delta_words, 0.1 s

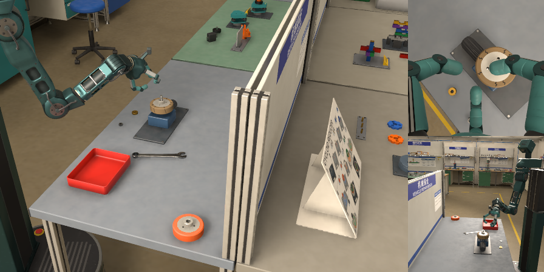R -204 871 1713, 54 76 37, 9 39 -92, 42, tips 0 -29 137, 25 15 136, -25 14 137. Base. Camera 1059, 1 55 83, 100 -2 0

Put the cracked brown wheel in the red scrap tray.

R right 11 near 7 tipnear 6 tipleft 8 open 1t500500500i499500500m500500500 B500500500
